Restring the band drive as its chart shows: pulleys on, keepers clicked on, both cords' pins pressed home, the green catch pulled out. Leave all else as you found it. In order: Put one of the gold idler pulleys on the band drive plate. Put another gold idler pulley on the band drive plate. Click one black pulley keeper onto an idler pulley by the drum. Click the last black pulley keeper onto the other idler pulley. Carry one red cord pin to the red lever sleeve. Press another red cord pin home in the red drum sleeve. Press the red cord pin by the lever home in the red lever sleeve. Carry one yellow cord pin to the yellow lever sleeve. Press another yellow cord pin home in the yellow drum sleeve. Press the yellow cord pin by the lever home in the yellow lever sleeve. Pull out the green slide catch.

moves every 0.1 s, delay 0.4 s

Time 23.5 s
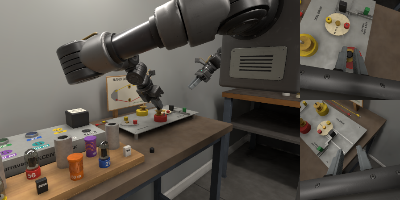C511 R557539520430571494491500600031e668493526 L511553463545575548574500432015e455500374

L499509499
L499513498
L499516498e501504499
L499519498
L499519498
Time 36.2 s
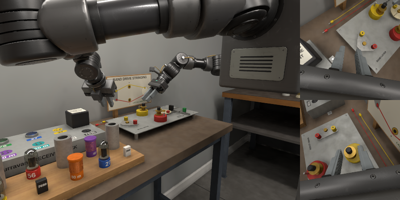C511 R493549486434567465453500588036e599506518 L455545436511577563598500482024e451487328

R516509539500513498500 L474523532488504504500
R515509535500511498500 L477524528488504504500
R512507527501509499500 L483521519491504503500
R507504517501506499500 L491517510494502503500
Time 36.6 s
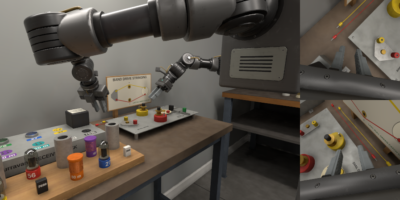C511 R501551503431569478470500595036e609507522 L444555451513587547597500474024e449488355

R504502508 L496511502496501502500
hold
hold
hold
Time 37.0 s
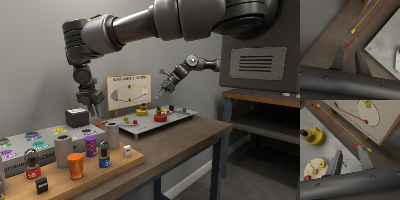C511 R507555517430570489485500599036e617508524 L436564461512594533595499468024e454486383

hold
hold
hold
R499500499
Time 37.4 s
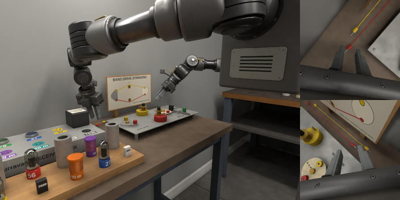C511 R507555518430571490486500599036e617508525 L435566461511595530595500468024e456486388

hold
hold
hold
L501507504
L502515507
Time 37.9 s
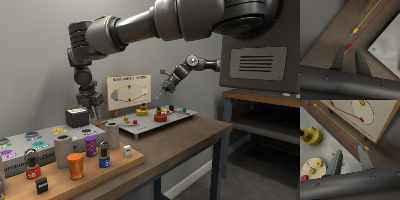C511 R507555518430571490486500599036e617508524 L435566461510595530595500468024e456486388

L502519507
L501518505
L501513503
L501508501
L500504500
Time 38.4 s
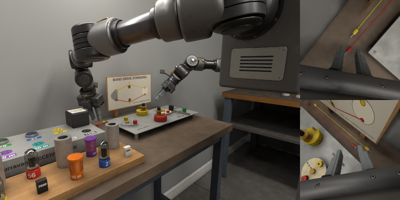C511 R507555518430571490486500599036e617508524 L436569463511595531595500468024e458487390

hold
hold
L500500500500500500475
hold
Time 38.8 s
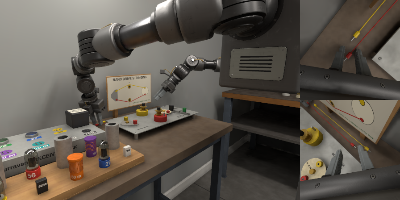C511 R507555518430571490486500599036e617508524 L436575464511595530595500468024e460491394

hold
hold
hold
hold
hold
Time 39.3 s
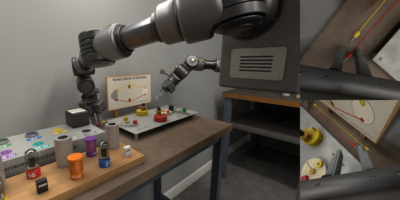C511 R507555518430571490486500599036e617508524 L436575464511595530595500468020e460491394

hold
L501490499
L503477499501500500500
L509463502502500499500
L515454506504500499500
R501500500 L521451510505500498500
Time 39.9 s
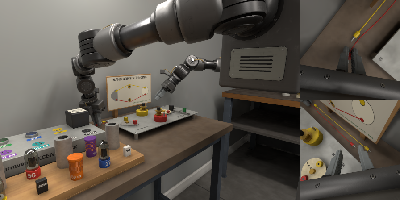C511 R507555518430571490486500599036e617508524 L436575464511595530595500468009e460491394

L525451513506500497500
L528453515507501497500
L529454517508501497500
L530456520508500497500
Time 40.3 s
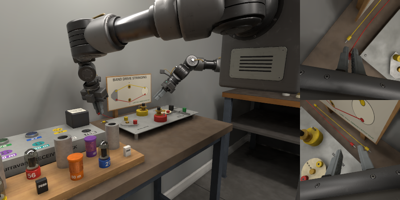C511 R507555518430571490486500599036e617508524 L439561465511594533595500468009e456484387

L532457522508500497500
L533460524509501497500
L533463526509501496500
L534465529509501496500
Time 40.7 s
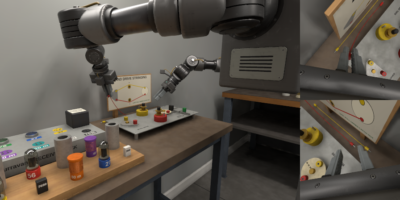C511 R507555518430571490486500599036e617508524 L452538473515589544595500468009e453478383

L535468531509500497500
L537472534508500497500
L537476535507500498500
L537482537506500498500
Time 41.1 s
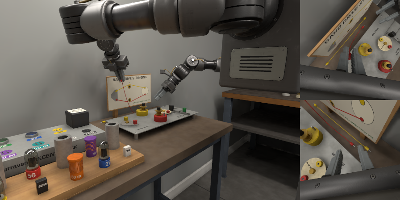C511 R507555518430571490486500599036e617508524 L467521483519581555594500467009e454474385

L536485539505500498500
L533483536
L529477532502500500500
L521470522
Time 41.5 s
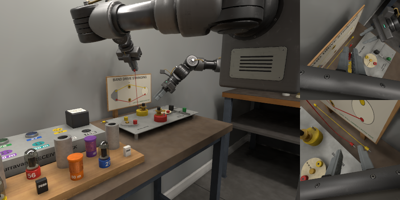C511 R507555518430571490486500599036e617508524 L482510498522574563594500467009e458472394

L514464513
L507460507501500500500
L504461504
L501467503
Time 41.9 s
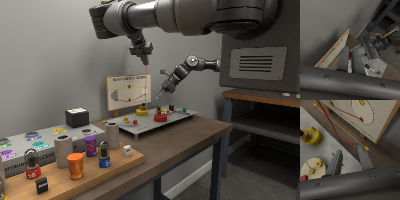C511 R507555518430571490486500599036e617508524 L496502513523571566594500467009e466468408

L501475503
L500486502
hold
hold
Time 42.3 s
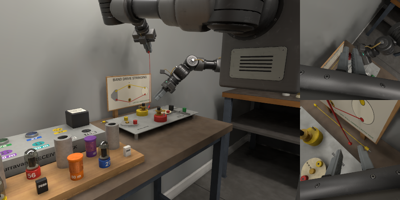C511 R507555518430571490486500599036e617508524 L499485516523571567594500467009e472456412

hold
hold
hold
hold
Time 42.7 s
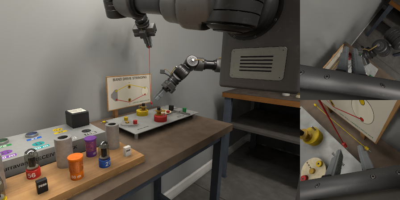C511 R507555518430571490486500599036e617508524 L499480517523571567594500467009e474451414

hold
hold
hold
hold
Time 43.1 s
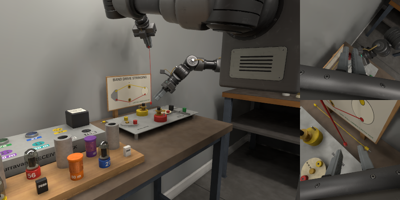C511 R507555518430571490486500599036e617508524 L499480517523571567594500467009e474451414

R496502497
R490505495
R486508493
R485508493
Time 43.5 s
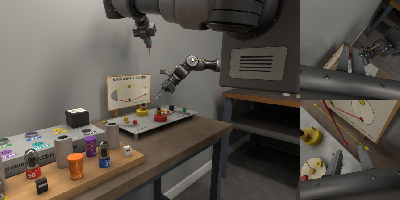C511 R507555518430571490486500599036e617508524 L499480516523571567594500467009e474451413

R486506494
R489503497
hold
R499500499
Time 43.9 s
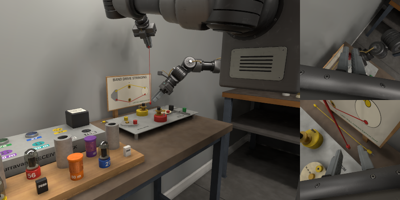C511 R503558516430571490486500599036e614509523 L499480516523571567594500467009e474451414

hold
R500500500500501500464
hold
R500500500500500500500
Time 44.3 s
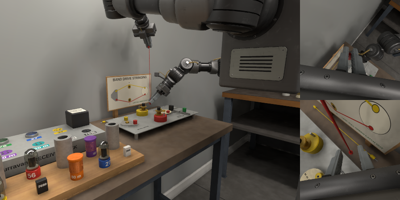C511 R499559515430571490486500599036e609509521 L499480516523571567594500467009e474451413

hold
hold
hold
hold
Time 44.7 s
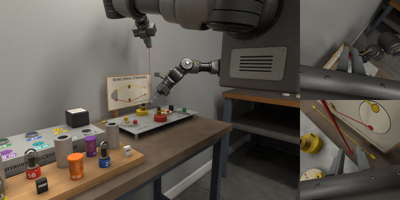C511 R499559515430571491487500599020e609510521 L499480516523571567594500467009e474451414

hold
hold
hold
R500499499
hold
hold
R500500500
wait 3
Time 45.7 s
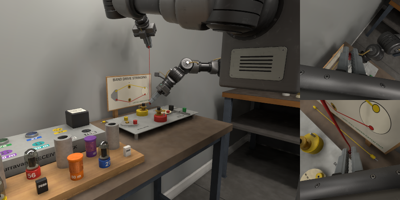C511 R499559514430571491487500599008e609510521 L499480516523571567594500467009e474451413

hold
hold
R505495499 L496503490
R511490498500499500500 L492506479
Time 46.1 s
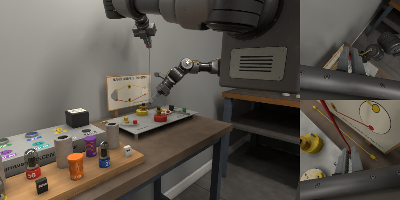C511 R499559514430571491487500599008e609510521 L499480516523571567594500467009e474451413

R517484497 L488510466
R522478495500499500500 L484514455499500500500e469512461
R524474493500498500500 L484517451e469511455
R525472491 L485520449e472517455
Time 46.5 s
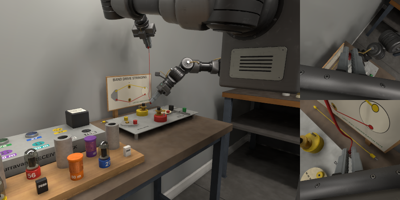C511 R500558514430571491487500599008e610509522 L498481514523571567594501467009e473452412

R524470488500498500500 L486523450498501500500e476519456
R521468486 L487525451
R519464483499498499500 L489527451
R517462479499498499500 L491529453
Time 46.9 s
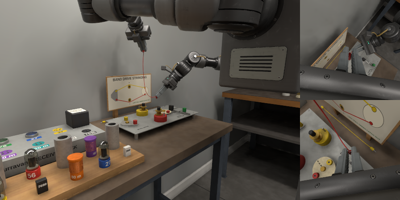C511 R510548512430571489485500599008e618506525 L491488495523571567594501467009e460457397

R515458475500498500500 L494532454498500500500
R512456472500497500500 L496533456
R508455470e488463506 L498533460
R505455467500498499500e482453504 L501534463499501500500
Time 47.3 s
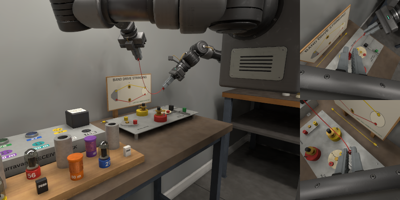C511 R519534506430571488483500598008e624499529 L486498475523572566594501467009e451466377

R500456464500498499500e479447502 L503533468e501523470
R497457463500498500500e478448498 L505532472499500500500
R494459463500497500500e476446493 L507532476499500500500
R490461463e471451488 L509529481499500500500
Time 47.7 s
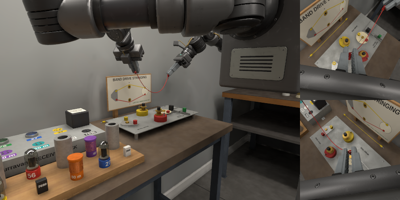C511 R523515493431571486480500598008e622487532 L485513456522573565594500467009e447476359

R487463463499498500500e471454484 L510527486499500500500
R484467464e473455481 L511524490
R481471467500498500500e472462479 L512521495499500500500
R480474469 L512518498
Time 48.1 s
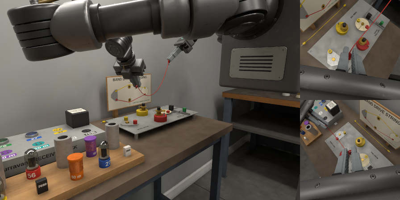C511 R521497478431571484477499597008e612464531 L487527445523574563594500467009e448485346

R479477469 L512516502499500501500
R477479470500499500500 L512514504
R475480470500498501500 L513513506
R475482471 L512511507
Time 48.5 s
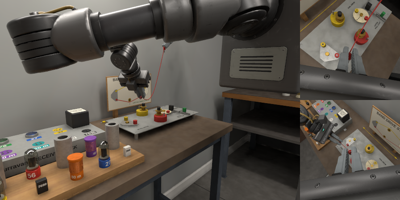C511 R514483462432571482474500597008e600445523 L492537441523575563594500467009e449491343

R479485475 L511509507
R485489482500499500500 L508506505
R493494491 L505503503
R499498498 L502501501499500500514
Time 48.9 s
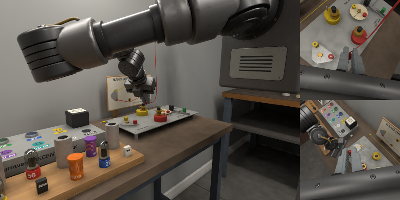C511 R504474449432571481472500596008e587436512 L497543443522575562594500467009e450496347

hold
hold
R500500500
hold
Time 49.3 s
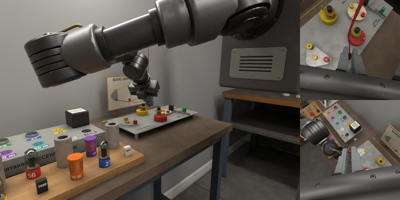C511 R498470443433571480472500596008e580432505 L500545445522575562594500467009e451499351

hold
L500501500
L500506501
L500510501
